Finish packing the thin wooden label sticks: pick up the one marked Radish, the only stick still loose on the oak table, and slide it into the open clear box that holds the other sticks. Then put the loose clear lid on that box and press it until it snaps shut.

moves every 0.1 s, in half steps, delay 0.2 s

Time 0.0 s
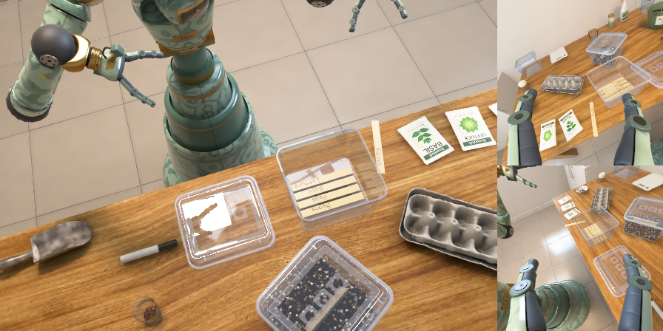C562 R444665382583556500490514401083t500451596i500549597e370690392 L548672417508541409408537509083t500550596i500451597e527709483

R499498502 L499498502
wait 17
L499502502t500499500i500501500
L503516497506498502500t500491499i500511497
L506534490513496506500t500488496i500512496
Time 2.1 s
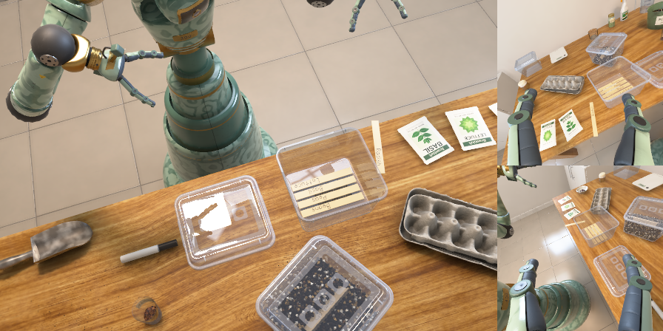C562 R444665382583556500490514401083t500451596i500549597e370690392 L548672417508541409408537509083t500550596i500451597e527709483

L511556481522494508500t500489494i500512493
L515572473528492510500t500491492i500512490
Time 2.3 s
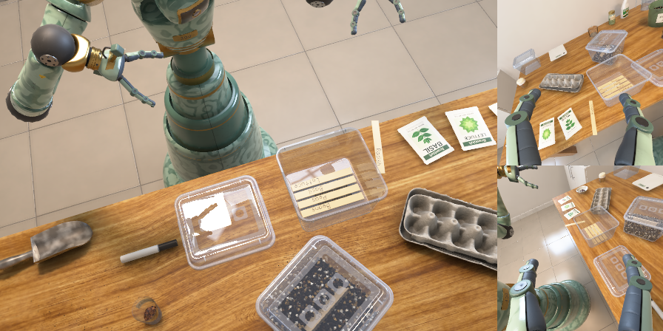C562 R444665382583556500490514401083t500451596i500549597e370690392 L548675416508544410407536509075t500544596i500458596e526709483

L516578472529492512500t500487491i500511491
L516580472529492512500i500510494
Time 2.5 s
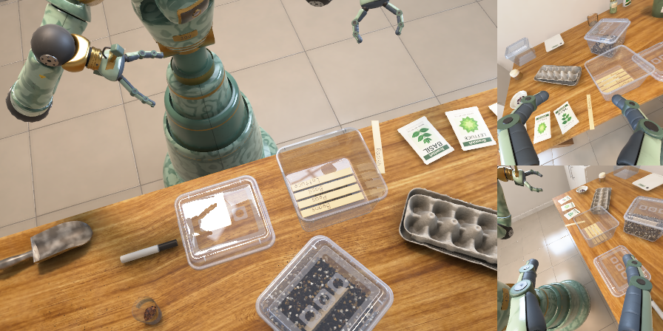C562 R444665382583556500490514401083t500451596i500549597e370690392 L550682414509552415406531510060t500536592i500466592e526709484

L517582473532490511500t500493496i500509498
L517580473532490511500t500493499i500505500
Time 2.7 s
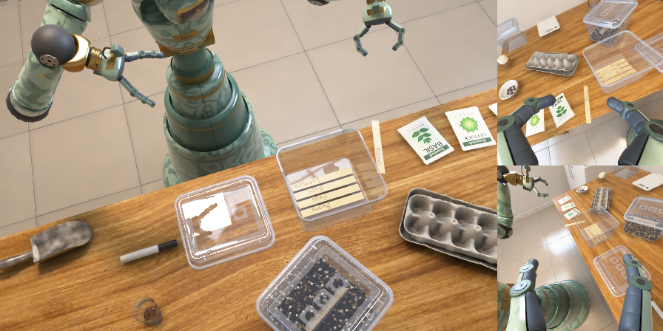C562 R444665382583556500490514401083t500451596i500549597e370690392 L552691410508562422404526510044t500528587i500473586e527709484

L517580470529492512500t500494500i500501500
L517580470529492512500t500492498i500503498
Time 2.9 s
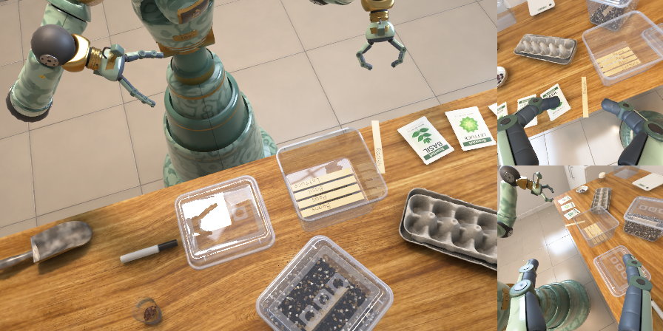C562 R444665382583556500490514401083t500451596i500549597e370690392 L554700407508571430403521509035t500524584i500478585e528708483

L517580470529492512500t500499500i500502500
L516580472529492512500t500498498i500511496
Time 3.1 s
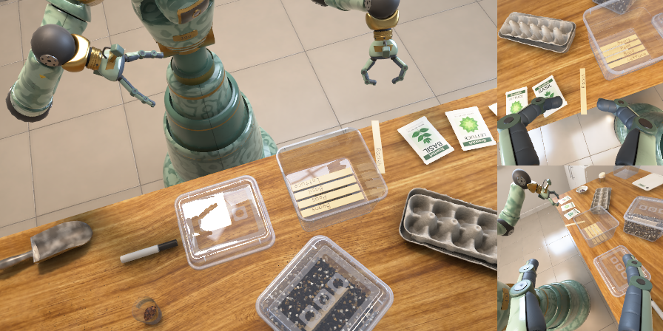C562 R444665382583556500490514401083t500450596i500549597e370690392 L556709404507579439401515508030t500520585i500479585e529707481

L517580473532490511500t500502501i500501501
L517576473531492510500t500496499i500509497
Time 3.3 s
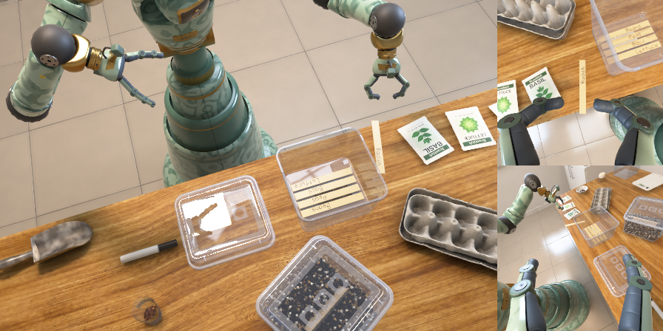C562 R444665382583556500490514401083t500450596i500549597e370690392 L558719401505585448401510507026t500518584i500481584e531706477

L512562476524494509500t500501501i500496502
L508544484518496507500
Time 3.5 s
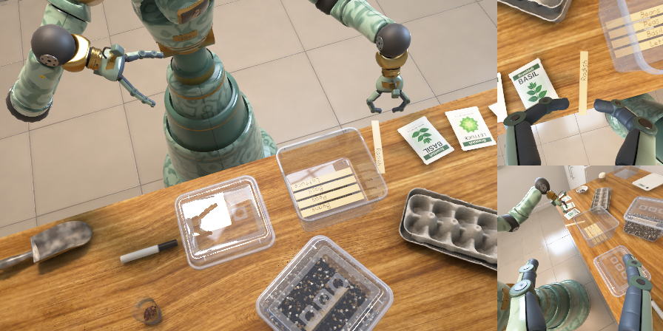C562 R444665382583556500490514401083t500450596i500549597e370690392 L560728398503591459400505504022t500518584i500485583e532705472

L504522493
L498506499502498501500
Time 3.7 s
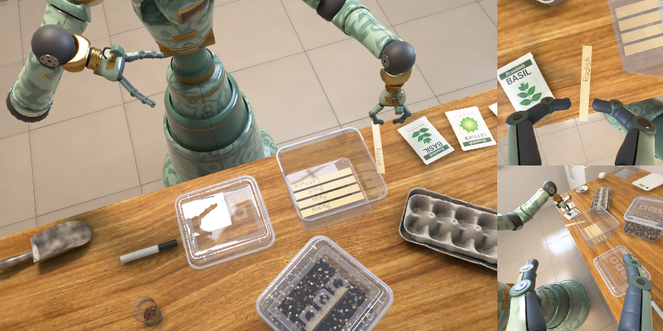C562 R444665382583556500490514401083t500450596i500549597e370690392 L561734395500594467400501502021t500517584i500485584e533705466

hold
hold
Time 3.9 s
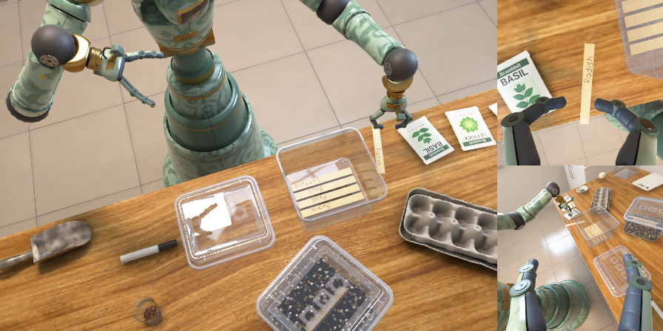C562 R444665382583556500490514401083t500450596i500549597e370690392 L562736395500595469400500502026t500519584i500482585e533705464

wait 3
L497496503
hold
hold
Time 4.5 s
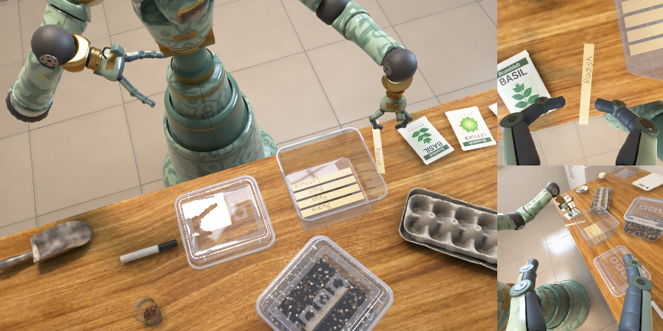C562 R444665382583556500490514401083t500450596i500549597e370690392 L561736395499595469400500501026t500519584i500482585e533705463

hold
L497512500
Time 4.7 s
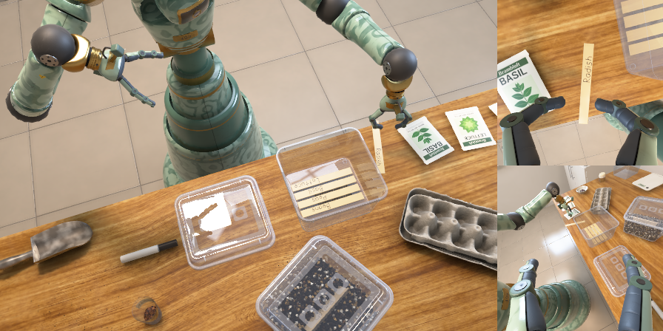C562 R444665382583556500490514401083t500450596i500549597e370690392 L561736395499595469400500501026t500519584i500482585e533705464

L496526499
L491542498
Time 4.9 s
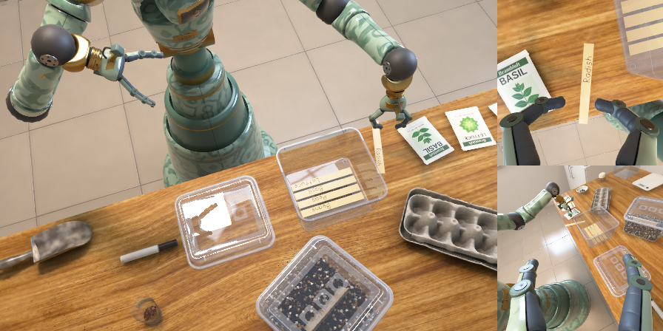C562 R444665382583556500490514401083t500450596i500549597e370690392 L561736395500595469400500501026t500519584i500482585e533705464

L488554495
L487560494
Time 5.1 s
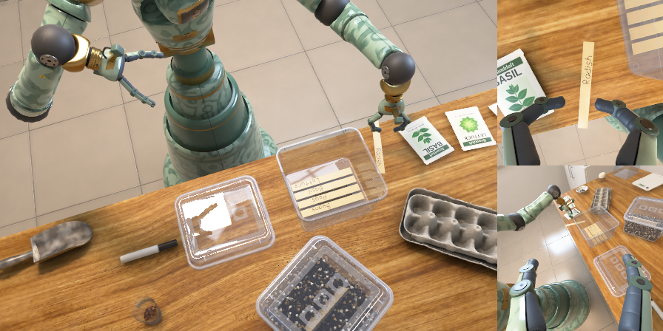C562 R444665382583556500490514401083t500450596i500549597e370690392 L561739394499595469400500501026t500519584i500482585e532706463

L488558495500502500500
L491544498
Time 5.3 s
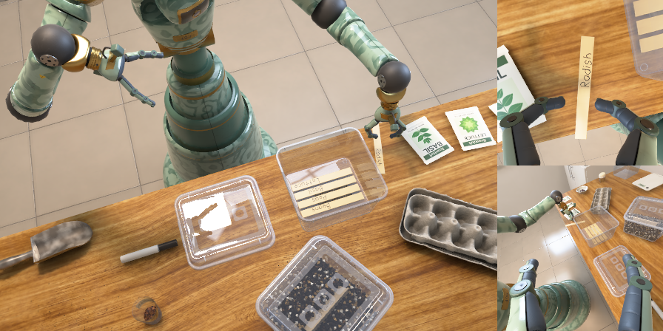C562 R444665382583556500490514401083t500450596i500549597e370690392 L560746394499595469400500501026t500519584i500482585e530707463

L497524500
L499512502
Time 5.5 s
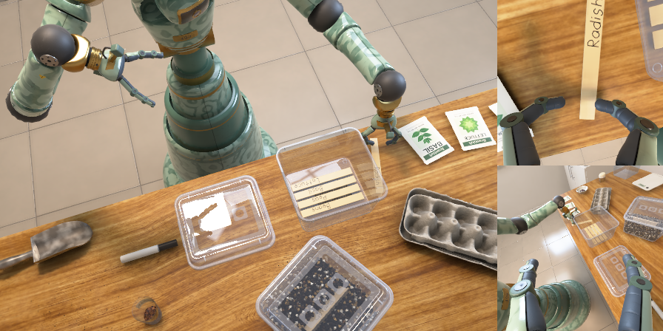C562 R444665382583556500490514401083t500450596i500549597e370690392 L558753393499595469400500502026t500519584i500482585e528709462

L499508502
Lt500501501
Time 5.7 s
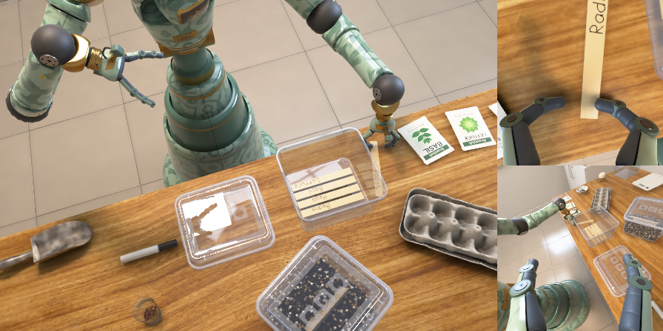C562 R444665382583556500490514401083t500450596i500549597e370690392 L558755393499595469400500502026t500519584i500482585e527710461

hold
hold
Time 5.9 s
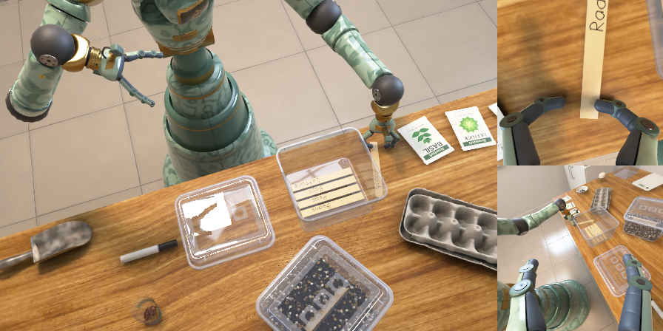C562 R444665382583556500490514401083t500450596i500549597e370690392 L558755393499595469400500502026t500518583i500481585e527710461

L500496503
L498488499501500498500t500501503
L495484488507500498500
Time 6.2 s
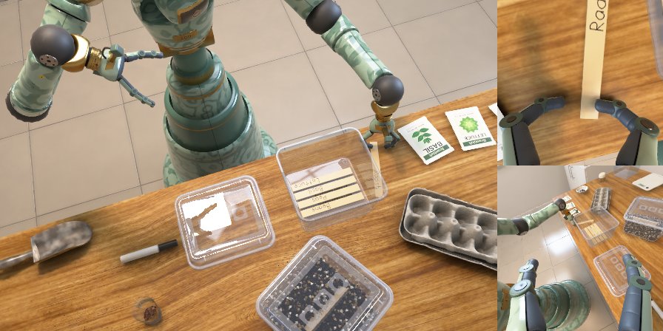C562 R444665382583556500490514401083t500450596i500549597e370690392 L558755393499595469400500502026t500519583i500481585e527710461

L491484474511500499500t500500501
L487494466516500500500t500500499
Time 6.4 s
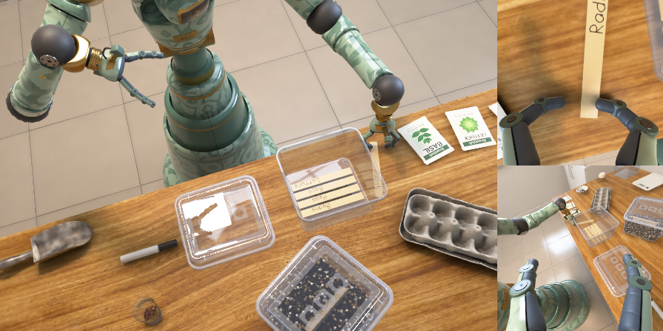C562 R444665382583556500490514401083t500450596i500549597e370690392 L558754392499595470400500502027t500519585i500481585e527710461

L487502463518500500500
L491508477513500500500
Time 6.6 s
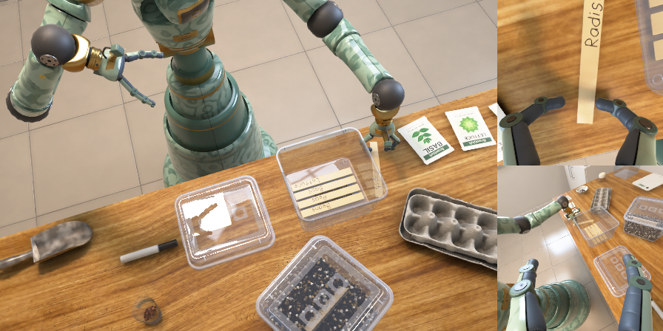C562 R444665382583556500490514401083t500450596i500549597e370690392 L557753389500597475400500502027t500520586i500481585e527709457

L496510492
L499508502
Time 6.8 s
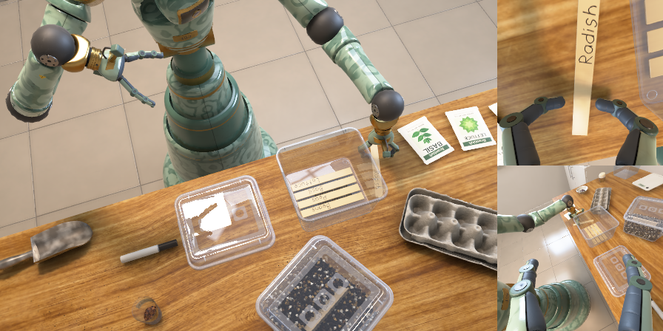C562 R444665382583556500490514401083t500450596i500549597e370690392 L556754385499598482400500502027t500519585i500481585e527707450

L499506502
hold
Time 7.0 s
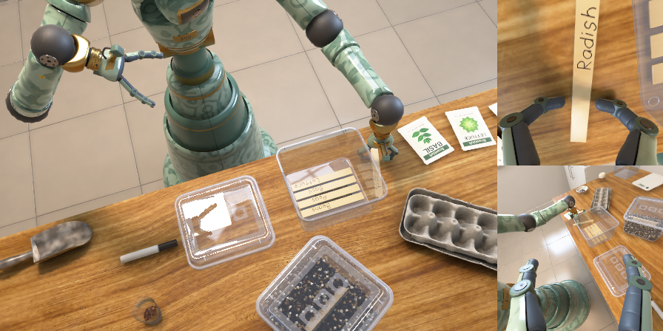C562 R444665382583556500490514401083t500450596i500549597e370690392 L556755385499598483400500502027t500520584i500481585e526707448

hold
Lt500495500i500505500
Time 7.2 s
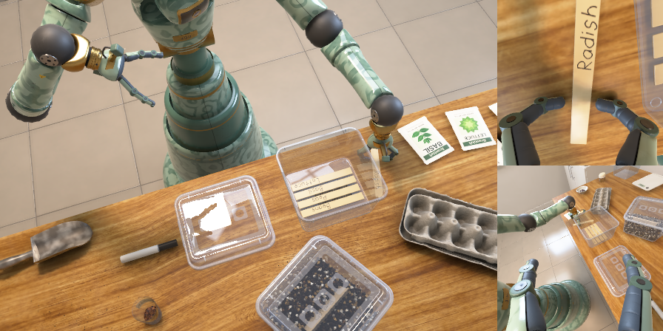C562 R444665382583556500490514401083t500450596i500549597e370690392 L556755385499598482400500502027t500519584i500481584e526707448

hold
hold
Li500504501
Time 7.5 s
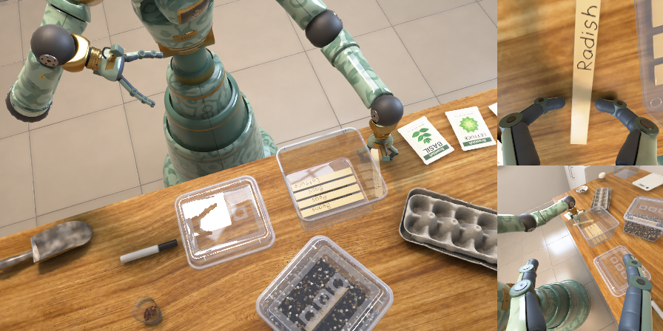C562 R444665382583556500490514401083t500450596i500549597e370690392 L556755385499598482400500502026t500519584i500482584e526707448

Lt500498501i500504501
Lt500498501i500504501
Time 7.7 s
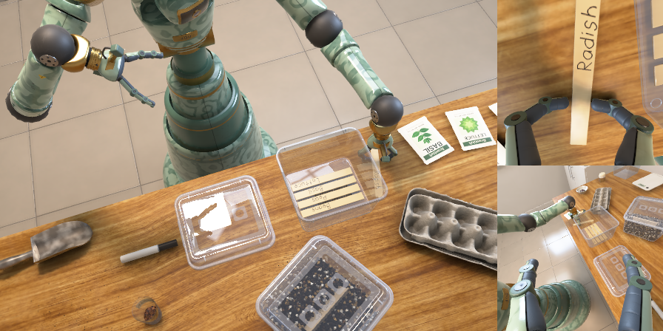C562 R444665382583556500490514401083t500450596i500549597e370690392 L556755384499598482400500502019t500515584i500485584e526707448

Lt500497501i500504501
Lt500501500i500501500
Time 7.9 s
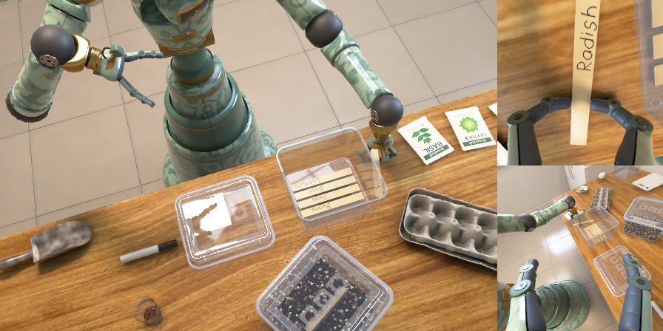C562 R444665382583556500490514401083t500450596i500549597e370690392 L556755384499598482400500502016t500514584i500487584e526707448

Lt500499499i500504498
Lt500497498i500506497
hold
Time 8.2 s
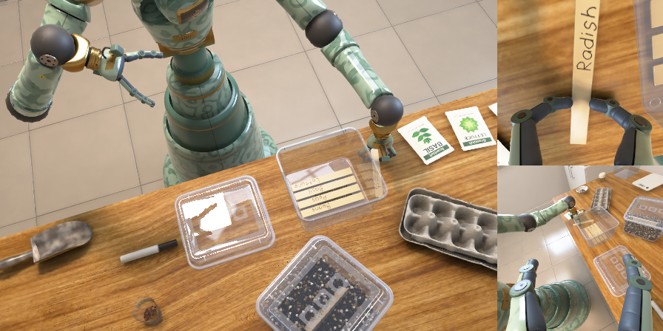C562 R444665382583556500490514401083t500450596i500549597e370690392 L556755384499598482400500502014t500514584i500489585e526707448

Lt500496499i500506498
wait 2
R503520500495498506500t500508499i500490497 L497494503
R508544496490496512500t500512496i500488496 L500480503
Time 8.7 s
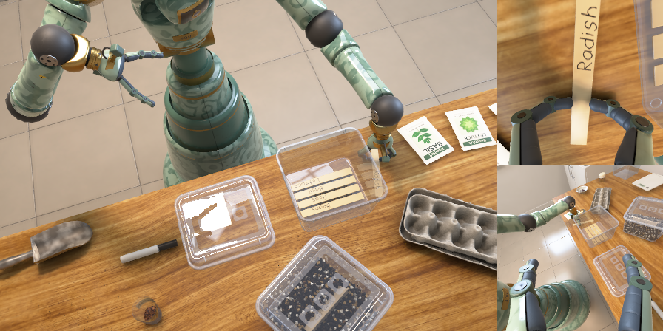C562 R444665382583556500490514401083t500450596i500549597e370690392 L556755384499598482400500502014t500514584i500489584e526707448

R513568490485492518500t500511494i500489493 L512446502500506497500
R516588487481490526500t500509492i500488490 L524412502498512496500t500497499i500504498
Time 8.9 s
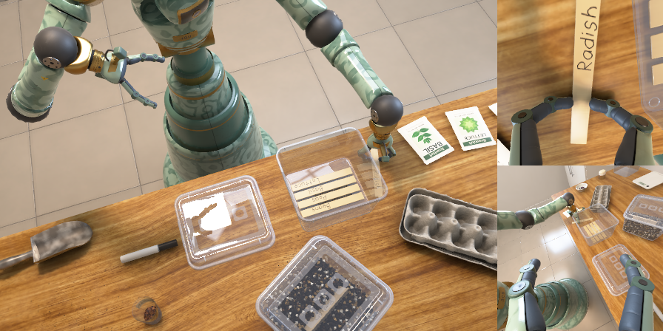C562 R444668382581558499491511401077t500455597i500543597e370690393 L556755385499598482400500502014t500514584i500489585e526707448

R519596487480490527500t500513491i500489491 L530398502497516497500t500498499
R519598487478490526500t500511493i500490494 L528396500497516497500
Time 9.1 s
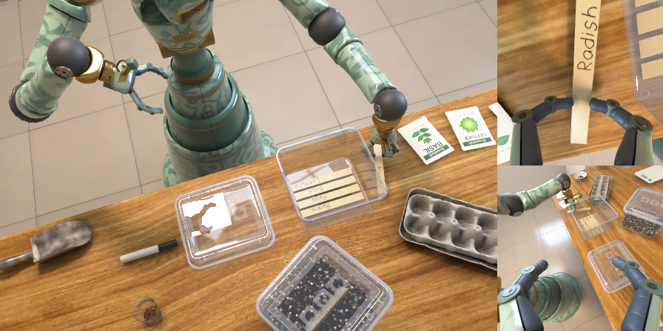C562 R446676380576564498494505400061t500463592i500535592e370692394 L557748384500598482400501505014t500514584i500489585e528706448

R520598485477490528500t500508496i500497497 L515402497498518496500
R520598485478490529500t500504499i500496500 L502414494498524496500
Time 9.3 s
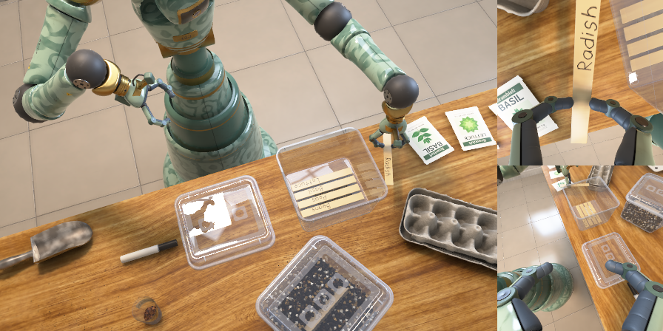C562 R448687379569572496497496400045t500471587i500527586e371694395 L561737384500598481401502511014t500514585i500489585e531702449

R519596487478490529500 L488444490497530495500
R517596486477490528500i500498500 L475474489495534493500
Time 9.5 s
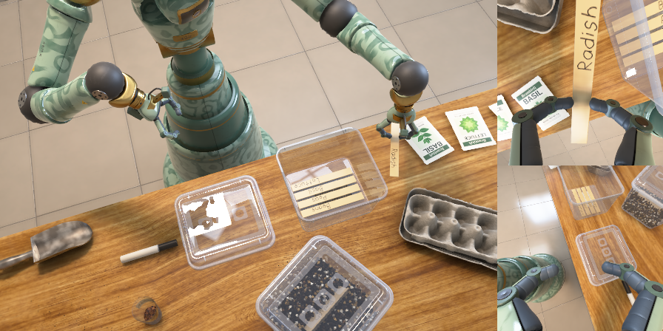C562 R450695377564577493501490401039t500475585i500525585e372697396 L562729384500598481401503516014t500514585i500489585e534699448

R517598486478490526500 L465490489492536494500
R519598487480490527500 L461496488494536495500
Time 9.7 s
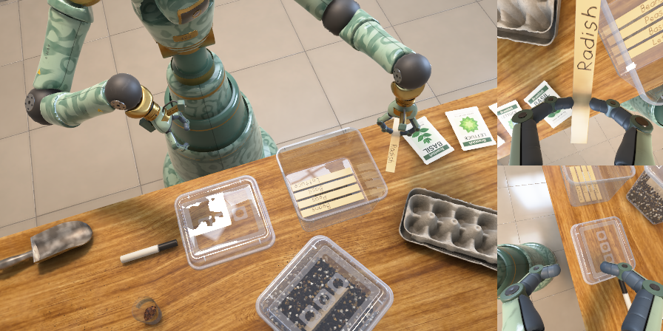C562 R452709375553584487508480402035t500477585i500523585e374699397 L561722382500598479405506530014t500514585i500489585e535696447

R519596487478490529500 L458498485495536493500
R517594486478490526500 L454500483494536492500
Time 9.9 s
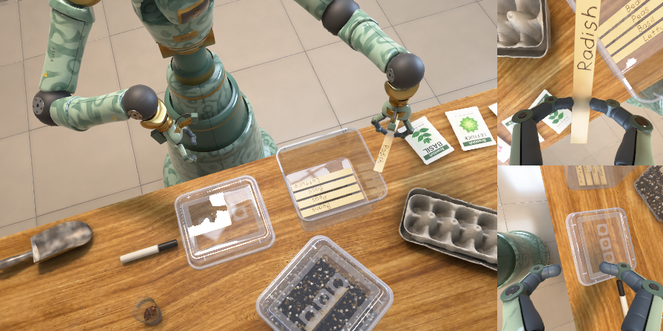C562 R454720373545587483514474404035t500477585i500522585e377702398 L557721381499597477410509543014t500514585i500489585e535697447

R515576489482492521500 L454500483494536492500
R511554493487494515500 L455500486495536493500
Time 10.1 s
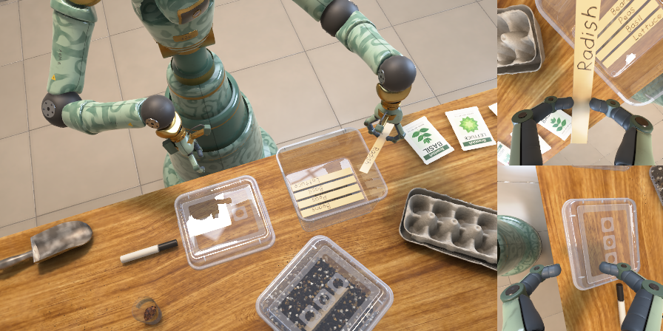C562 R456730372536590477521468408035t500477585i500522585e380705398 L553721379498597475417512554014t500514585i500489585e534698447

R505528497494498508500 L455500486495536493500
L456500484495538493500
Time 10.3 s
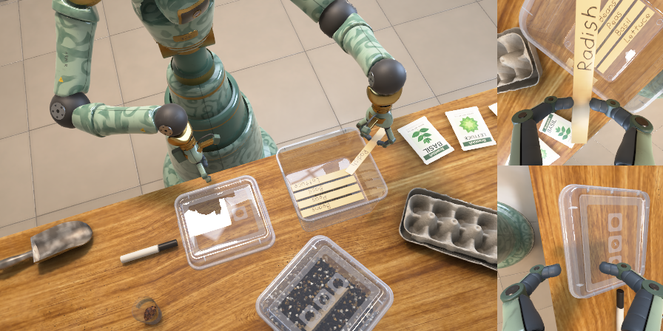C562 R458738370530591473526464410035t500477585i500522585e384707399 L548721377497596473426516565014t500514585i500489585e533699447

R497498503500500500500 L456498484495538493500
L455498486494536492500
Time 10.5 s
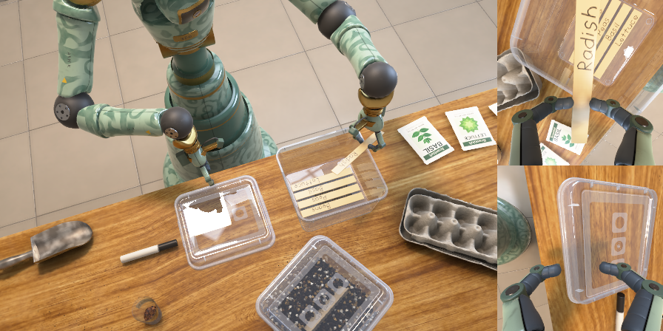C562 R459741370529591471527463411035t500477585i500522585e386708399 L543722375496596472436519574014t500514585i500489585e533699447

L455500486494536492500
L456500484495536493500
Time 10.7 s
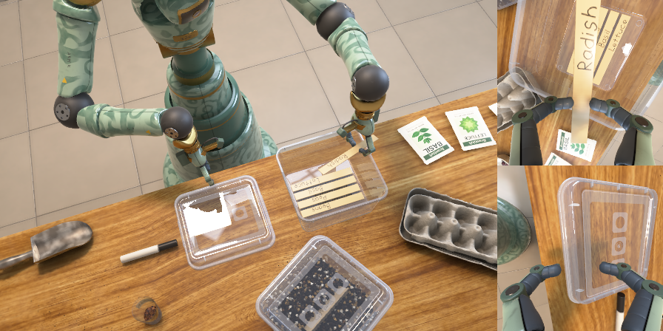C562 R458741370529591471527463411035t500477585i500522585e386708400 L540721374495596471445521580014t500514585i500489585e532700446

L465500486495528496500
L475498492497520497500
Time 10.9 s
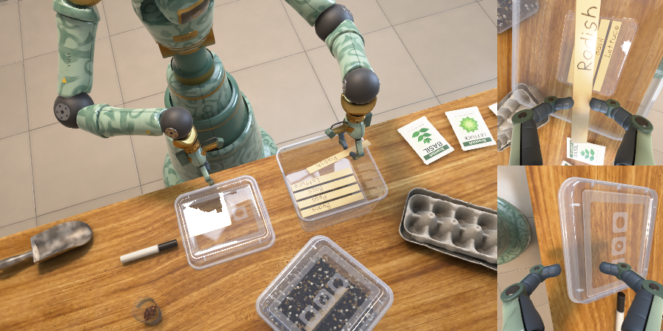C562 R458741370529591471527463411035t500477585i500522585e385708400 L534722371493595470460525588014t500514585i500489585e531700445

L486498498
L494498500498504499500
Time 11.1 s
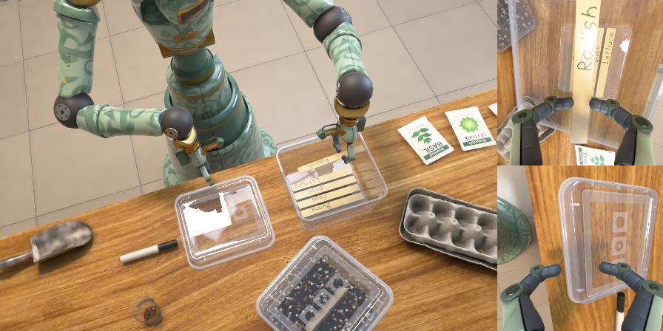C562 R458741370529591471527463411035t500477585i500522585e385708400 L530722370491595469469527591014t500514585i500489585e530700444

hold
hold
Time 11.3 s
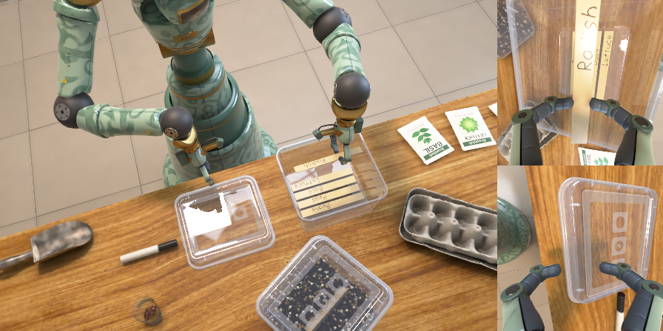C562 R458741370529591471527463411035t500477585i500522585e385708400 L529722369491595469472527592014t500514585i500489585e530701443

hold
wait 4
L498512499503500500500
